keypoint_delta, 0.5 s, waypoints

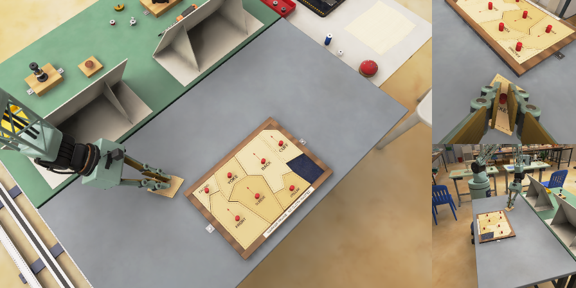R -202 1083 368, 70 71 -1, -2 0 -100, 12. Base. Camera 1121, -3 91 42, 100 3 0

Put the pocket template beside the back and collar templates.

R514481495498499500502499525
